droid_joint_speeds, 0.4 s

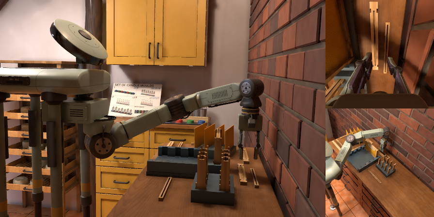R joints -34 112 83 68 71 105 52, 815 -30 95, 0 0 -100, 100 0 0, 40. Torso joints 609. Base. Camera 707 -1307 411, -17 98 -12, 99 17 2

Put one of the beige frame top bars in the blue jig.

[-0.10, -0.08, 0.01, 0.24, 0.02, -0.11, -0.11, 0.67, 0.000, 0.000, 0.000, 0.000]
